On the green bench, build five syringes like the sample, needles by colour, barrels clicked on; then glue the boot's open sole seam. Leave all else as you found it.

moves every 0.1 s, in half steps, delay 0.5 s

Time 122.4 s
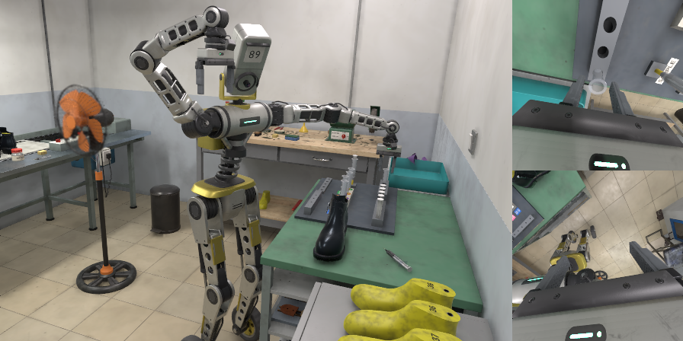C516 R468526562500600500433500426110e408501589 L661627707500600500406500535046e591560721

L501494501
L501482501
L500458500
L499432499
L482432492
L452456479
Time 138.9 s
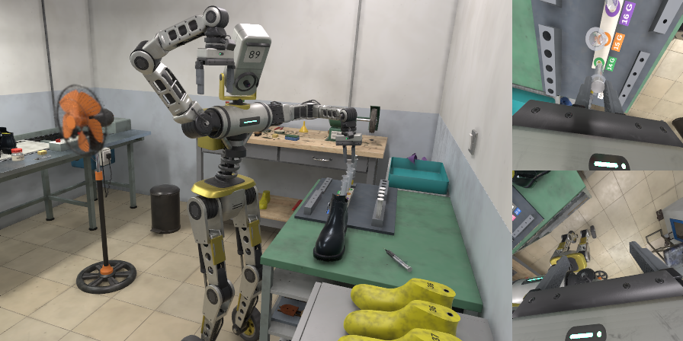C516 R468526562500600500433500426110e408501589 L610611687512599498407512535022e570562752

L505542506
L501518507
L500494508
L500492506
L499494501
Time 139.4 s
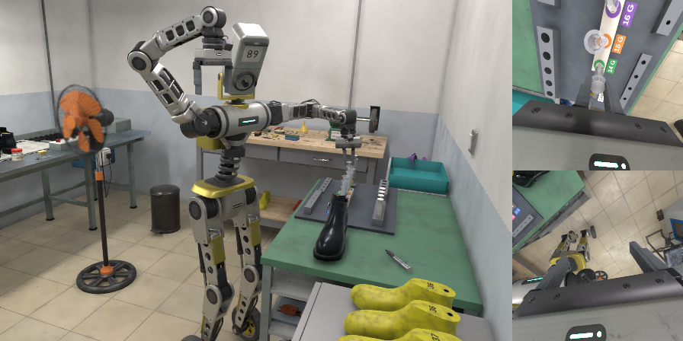C516 R467527562501600500433500426110e408501589 L610614686513599497407513535022e570562751

hold
hold
hold
hold
L499502501
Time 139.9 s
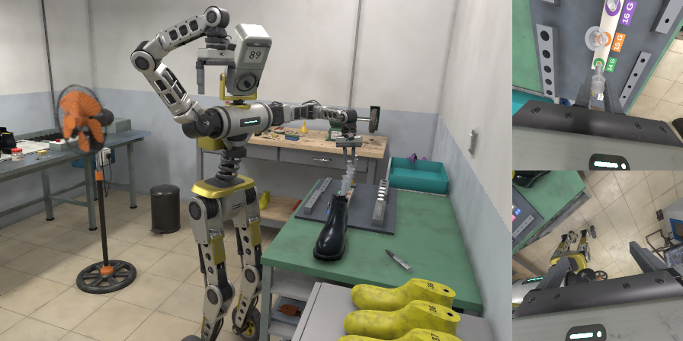C516 R468526562500600500433500426110e408502589 L610613687512599498407512535022e570562752

L501504501
L506504500501500507500
L511502498504500513500
L514500498503500516500
L514500498503500516516
hold
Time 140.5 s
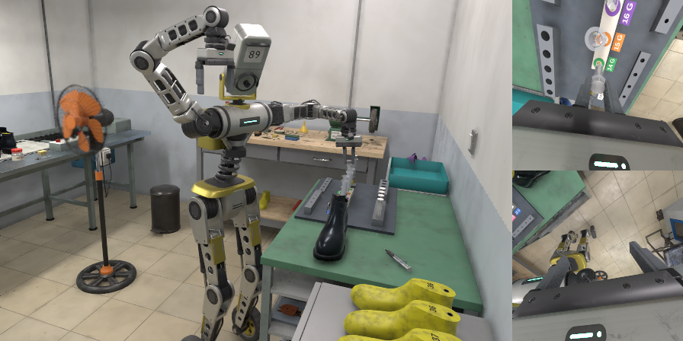C516 R468526562500600500433500426110e408501589 L610613687512599498407512535022e570562752

hold
hold
L501496499
L501478499
L502462493
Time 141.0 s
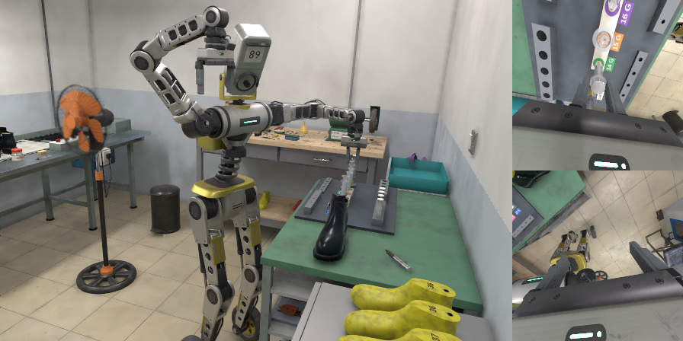C516 R468526562500600500433500426110e408501589 L613613686501600500406501535038e574561748

L513472464
L525494429
L533514408e554478425
L535522401
L537522400
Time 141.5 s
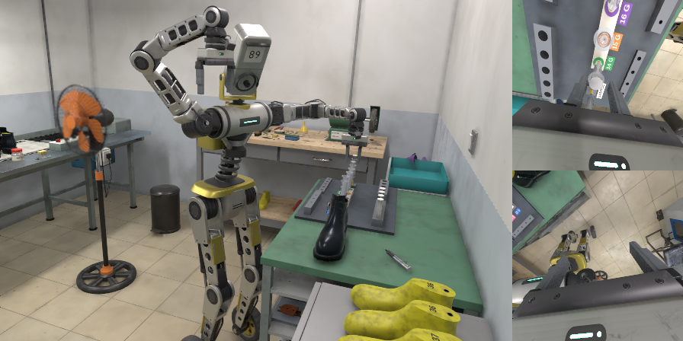C516 R468526562500600500433500426110e408501589 L613610686501600500406501535038e575561747

L535526401
L537526400
L537526400
L535526401
L532524410
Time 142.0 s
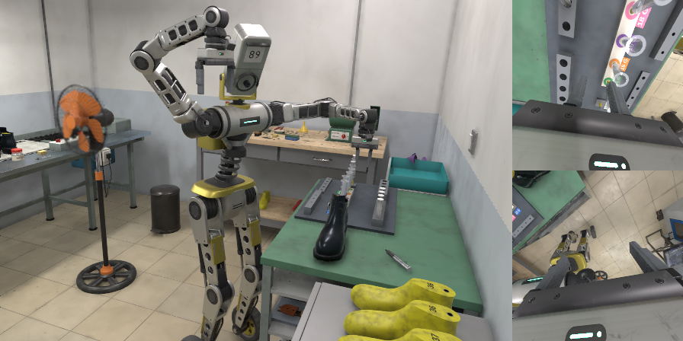C516 R468526562500600500433500426110e408501589 L621611665500600500406500535038e586556732

L523524436
L515524465
L508514488
L503504497
hold
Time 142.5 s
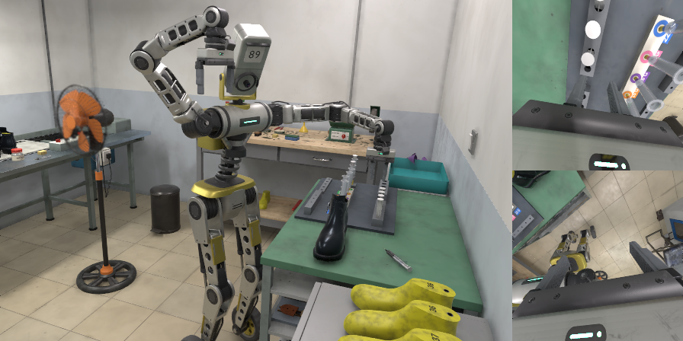C516 R468526562500600500433500426110e408501589 L630618639500600501406500535038e595557704

hold
hold
L500514500
L500524500
L500520500
hold
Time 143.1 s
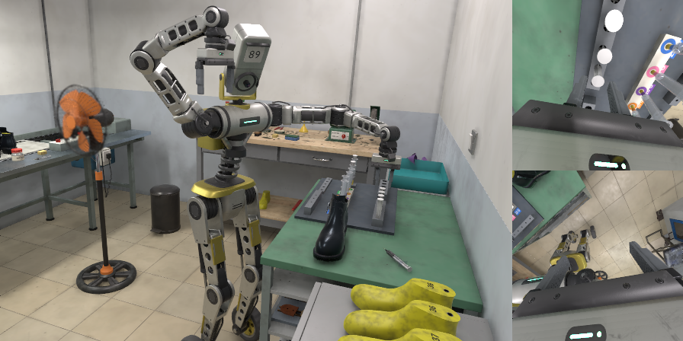C516 R468526562500600500433500426110e408501589 L633621632501600500406501535038e595559693

hold
L500498500499500501476
hold
L500500500500500500500
hold
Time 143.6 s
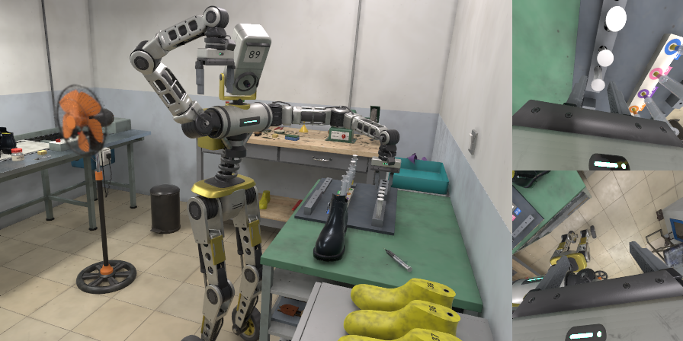C516 R468526562500600500433500426110e408501589 L633625632501600500406501535038e595560693

hold
L500492500
L500478500
L500456500
L497440505
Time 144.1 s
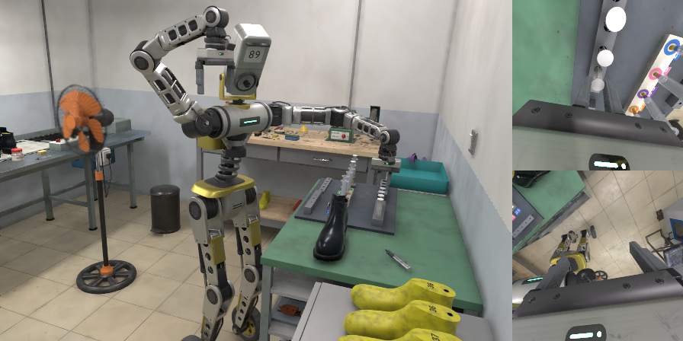C516 R468526562500600500433500426110e408501589 L633625632500600500406500535022e595560693

L485428525501500501500e498464528
L472424547503500503500e494460554
L461430564504500504500
L455438575503500506500
L453442580503500506500
